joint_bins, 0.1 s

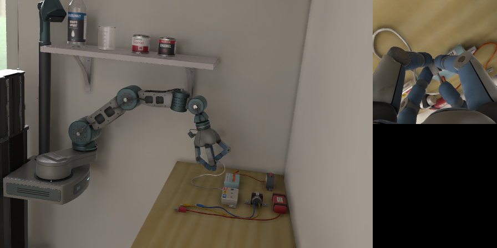R joints -63 68 42 54 0 64 -9, 714 94 69, 35 -3 -94, 94 6 35, 21, tips 0 -19 157, 12 0 159, 0 21 124, -16 0 159. Torso joints 422. Base. Camera 801 -1598 678, -12 96 -25, 99 15 9

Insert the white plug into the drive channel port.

128 129 128 128 128 139 126 33 128 128 128 128 128 128 128 128 128 128 128 128 129 128 128 128
